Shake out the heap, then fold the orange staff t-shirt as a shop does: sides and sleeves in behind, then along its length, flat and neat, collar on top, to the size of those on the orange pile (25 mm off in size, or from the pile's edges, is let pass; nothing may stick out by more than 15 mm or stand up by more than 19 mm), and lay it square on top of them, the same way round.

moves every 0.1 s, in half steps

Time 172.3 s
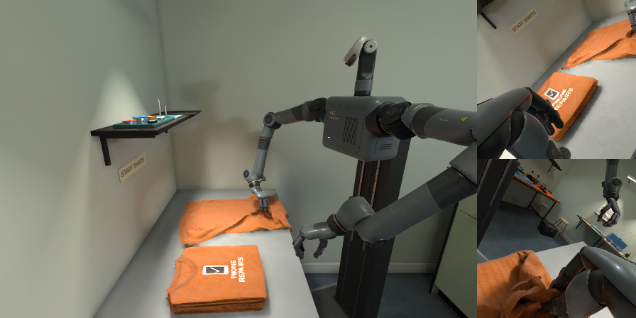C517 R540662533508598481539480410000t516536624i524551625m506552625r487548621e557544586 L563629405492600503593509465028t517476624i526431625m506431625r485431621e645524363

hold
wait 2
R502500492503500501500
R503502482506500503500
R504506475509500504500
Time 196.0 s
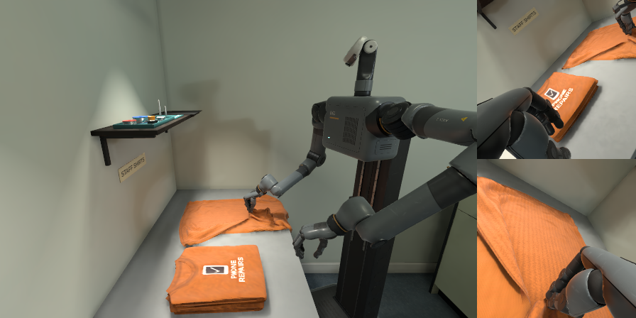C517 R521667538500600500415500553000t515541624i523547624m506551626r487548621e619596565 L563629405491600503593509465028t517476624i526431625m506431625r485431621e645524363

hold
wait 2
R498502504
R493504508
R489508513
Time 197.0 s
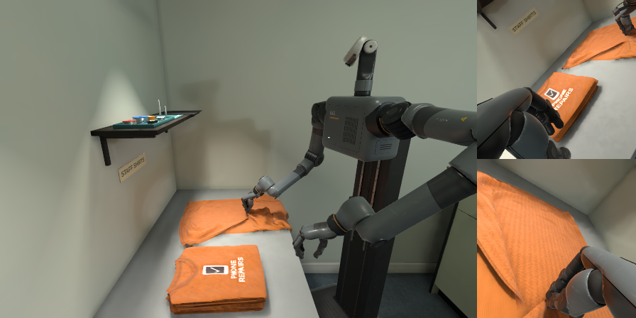C517 R517671543500600500415500553000t515541624i523547624m506551626r487548621e616596566 L563629405492600503593509465028t517476624i526431625m506431625r485431621e645524363

R493516508
R497514506
R498510504
hold
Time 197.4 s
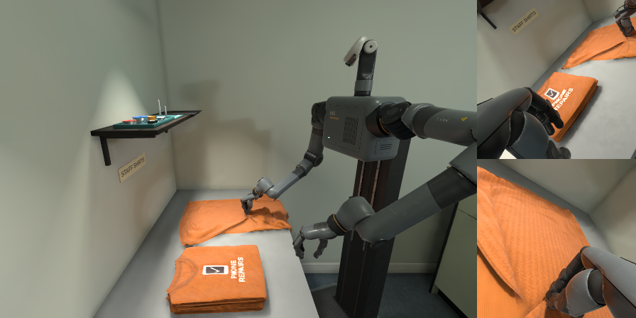C517 R517674544500600500415500553000t515541624i523547624m506551626r487548621e615596565 L563629405492600503593509465028t517476624i526431625m506431625r485431621e645524363

R500500500
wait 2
Rm500489494
Rt504519492i500494497m500495496r500504500
Rt502499498i501508500m500507498r499509500
Rt501487500i501516501m500514499r498520502
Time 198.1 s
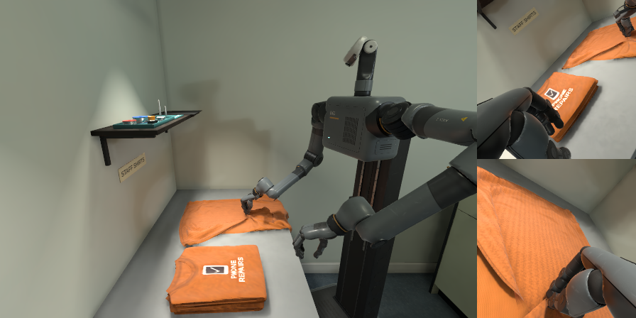C517 R517674544500600500415500553000t516542623i524550624m506553625r487551621e615596565 L563629405492600503593509465028t517476624i526431625m506431625r485431621e645524363

Rt501485500i501515501r499514500
Rt501485501i501513501m500512500r499509499
Rt500493500m500505500r500503499
hold
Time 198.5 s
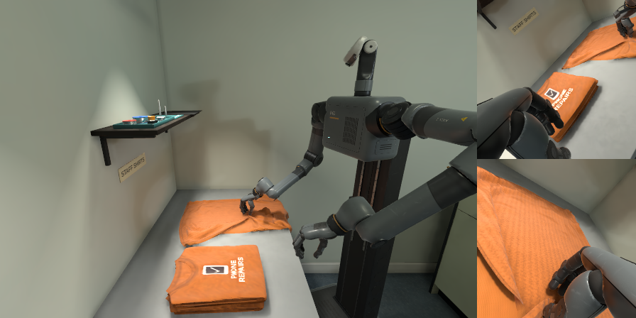C517 R517674544500600500415500553024t517526624i525566625m506567625r486566621e615596565 L563629405492600503593509465028t517476624i526431625m506431625r485431621e645524363

hold
Rr500501500
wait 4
R487496510498502501500
R474488519
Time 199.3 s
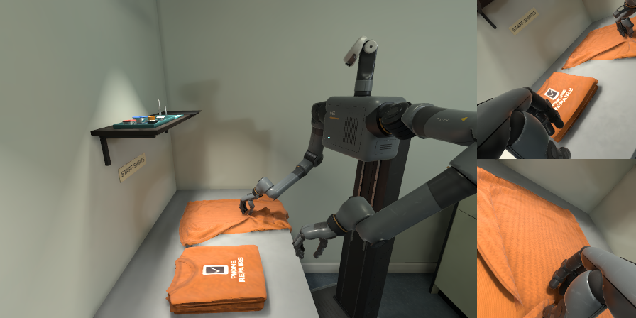C517 R516673545500600500416500554025t517526624i525567625m506568625r486568621e614596565 L563629405491600503593509465028t517476624i526431625m506431625r485431621e645524363

R471468526
R476448530
R486442536500504500500e499490526
R494444541500510500500e502490524
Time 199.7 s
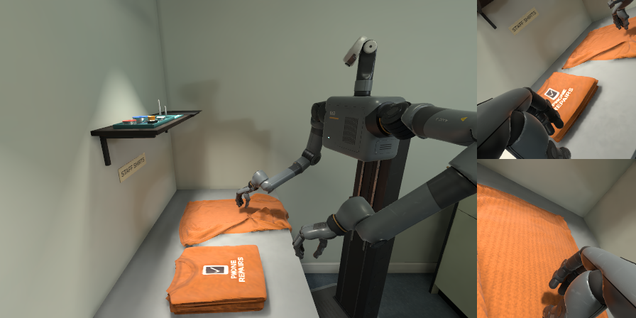C517 R510664551500600499417500555025t517526624i525567625m506568625r486568621e613594570 L562629405492600503593509465028t517476624i526431625m506431625r485431621e645524363

R498450545502518499500
R500456551502524499500
R500464556500524500500
R503468561500524500500
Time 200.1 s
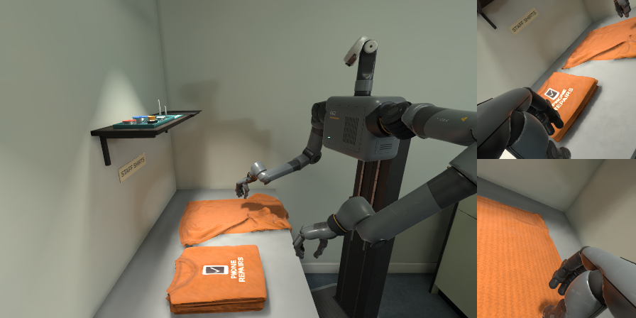C517 R510654562499600500426500568025t517526624i525567625m506568625r486568621e614594572 L563629405492600503593509465028t517476624i526431625m506431625r485431621e645524363

R509470567500526500500
R511472570500526500500
R512480569500524500500e506494515
R513486566502522499500
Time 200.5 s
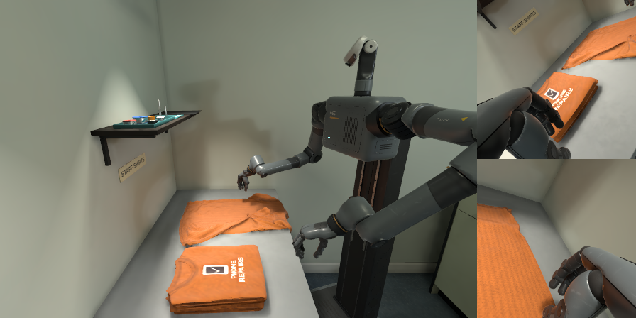C517 R512648577499600499441500580025t517526624i525567625m506568625r486568621e616593574 L563629405491600503593509465028t517476624i526431625m506431625r485431621e645524363

R511490556502516499500
R509496539500510500500
R505498520500506500500
R504500507
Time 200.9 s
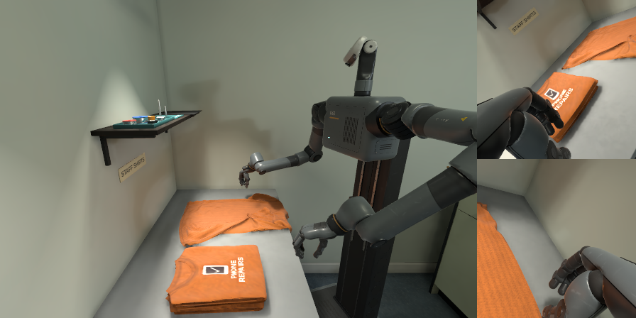C517 R514647586499600500448500585025t517526624i525567625m506568625r486568621e617592575 L563629405492600503593509465028t517476624i526431625m506431625r485431621e645524363

hold
hold
R504502491500494500500t500503500i500496500m500497500r500496500
R509504479500486500500t500505500i499493500m500494500r501494500
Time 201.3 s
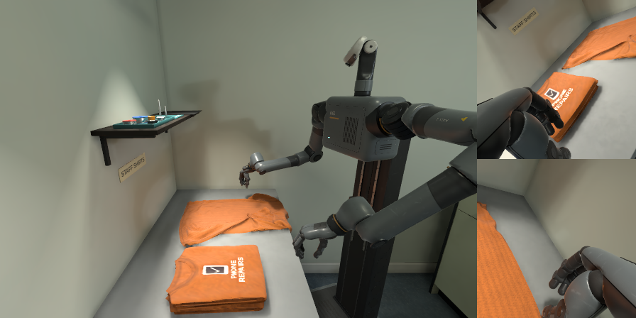C517 R515647585499600500447500585024t517526624i525566625m506567625r486567621e618592575 L563629405492600503593509465028t517476624i526431625m506431625r485431621e645524363

R517508469500480500500t500505500
R520510463500474500500t500504500i499493500m500494500r501494500
R520512458500472500500t500504500i499493500m500494500r501494500
R519514457500472500500t500504500i499493499m500494500r501494500
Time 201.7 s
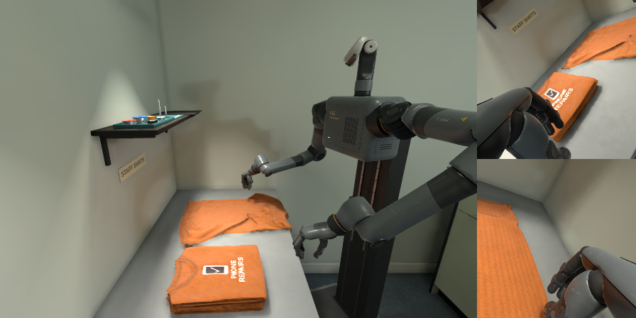C517 R519649577500600500432500574010t517532624i524558625m506560625r486559621e624591577 L563629405492600503593509465028t517476624i526431625m506431625r485431621e645524363

R520518458500472500500t500504500i499493499m500494500r501494499e522488515
R520518458500472500500t500504500m500494499r501494499e521488516
R520520458500472500500t500505500i500498500e518490511
R521520456500474500500t500505500m500497500r500498500e517492509
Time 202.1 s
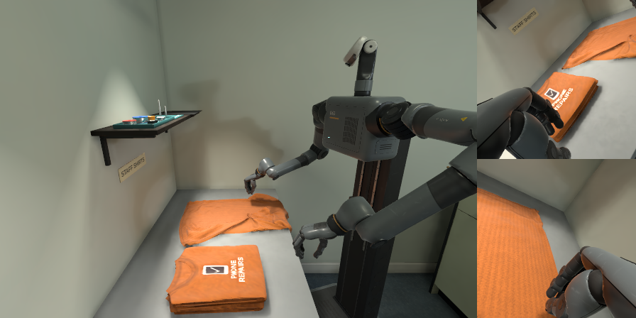C517 R523653568500600500418500557000t517537624i524551625m506552624r487552621e628589579 L563629405492600503593509465028t517476624i526431625m506431625r485431621e645524363

R519520457500474500500t500505500
R519522457500472500500t500503499i500498499
R519524452500474500500t501511496i499493497m500497498
R519526450500474500500t503520492i499488495m500494497
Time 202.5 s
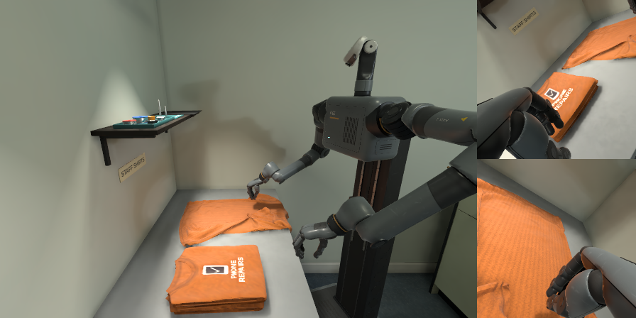C517 R527658558500600501408500540000t517540623i524551624m506551625r487552621e630587581 L563629405492600503593509465028t517476624i526431625m506431625r485431621e645524363

R517528446498476501500t502513495i499492497m500496498
R516532444498476501500t501504499i500497499m500499500
R520534451500476500500t501501500i500498499
R523534464500476500500
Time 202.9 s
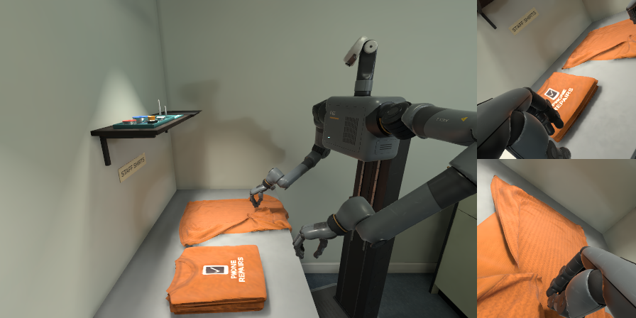C517 R531665547500600501402500522000t516541623i524552625m506550624r487552621e631588579 L563629405492600503593509465028t517476624i526431625m506431625r485431621e645524363

R527532482500484500500t500502499e506494506
R530530496
R528524500497498499500
R523516500i500496499r500496500
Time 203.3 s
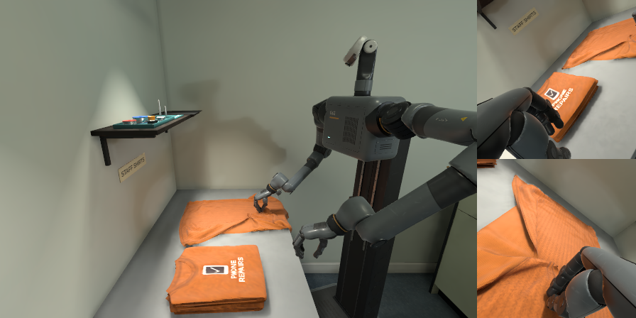C517 R537671544500600500401500515000t516540623i524552624m506550624r487552621e633587579 L563629405492600503593509465028t517476624i526431625m506431625r485431621e645524363

Rt502512495i499491497m500497498
R503502501t503522491i499485495m500494497
Rt504526488i499483493m500493496
R500500500t504524489
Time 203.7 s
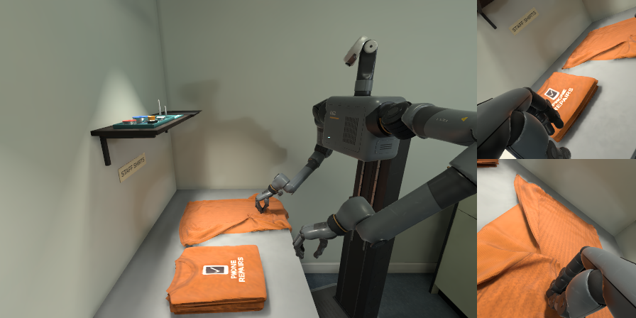C517 R539672544500600500401500514000t515543622i524550625m506550624r487548621e635587579 L563629405492600503593509465028t517476624i526431625m506431625r485431621e645524363

hold
R503500501
R505500501
R511502503
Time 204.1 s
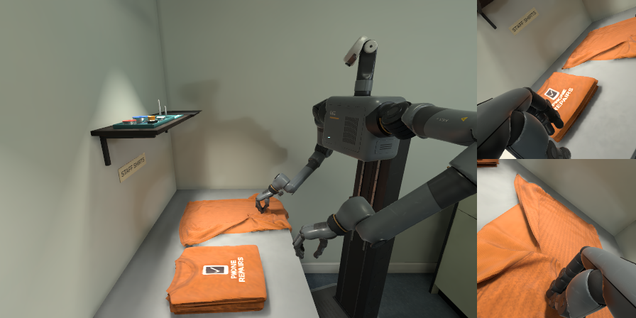C517 R540672544500600500401500514000t515543622i524550625m506550624r487548621e635587579 L563629405492600503593509465028t517476624i526431625m506431625r485431621e645524363

R516502504
R519502505
R521502504501500502500
R521502504
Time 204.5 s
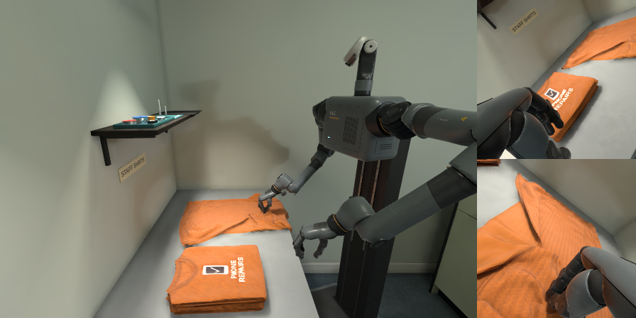C517 R544673545500600500401500514000t515543622i524550625m506550624r487548621e639586579 L563629405492600503593509465028t517476624i526431625m506431625r485431621e645524363

R519502505
R519502505
R519502505
R519500505
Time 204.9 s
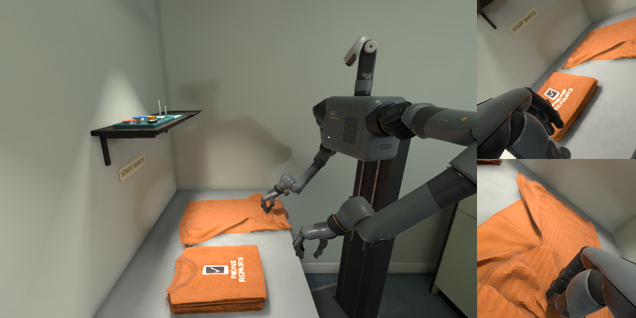C517 R548673546500600500401499514000t515543622i524550625m506550624r487548621e642584579 L563629405492600503593509465028t517476624i526431625m506431625r485431621e645524363

R519500505
R519502505
R516502504e510492506
R515500505
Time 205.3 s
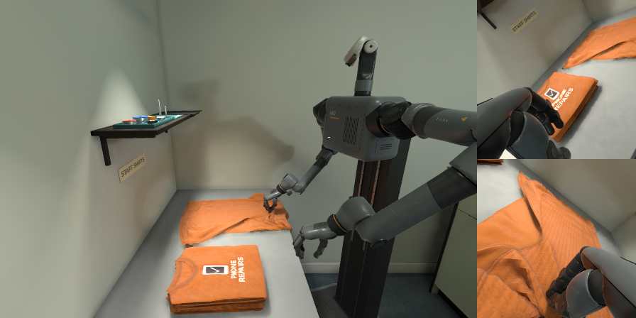C517 R552673547499600500401499514000t515543622i524550625m506550624r487548621e645582579 L563629405492600503593509465028t517476624i526431625m506431625r485431621e645524363

R510500506
R506500503
hold
hold
hold
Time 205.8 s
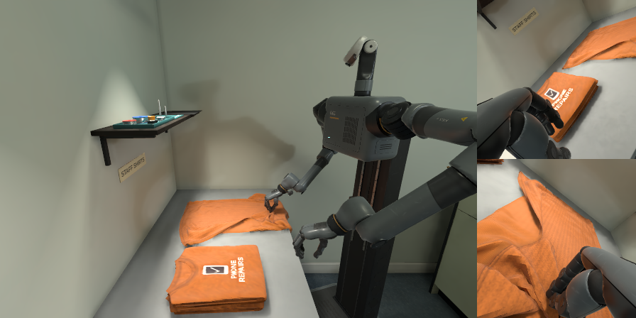C517 R553673548500600500401499514000t515543622i524550625m506550624r487548621e647582580 L563629405492600503593509465028t517476624i526431625m506431625r485431621e645524363

R500490500
R501478502
R502470503
R503470501499502498500
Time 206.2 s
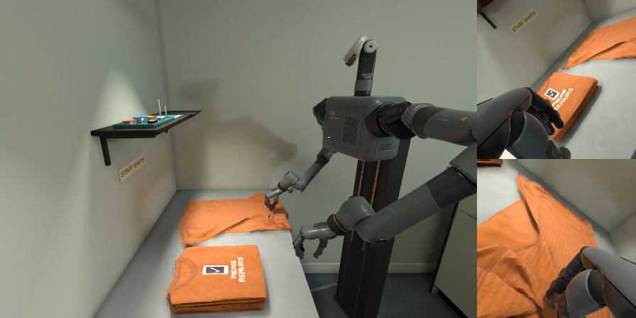C517 R553669548500600500401500514000t515543622i524550625m506550624r487548621e648580582 L563629405492600503593509465028t517476624i526431625m506431625r485431621e645524363

R503478489
R506488478
R505494465
R507496457i499485492r500504500
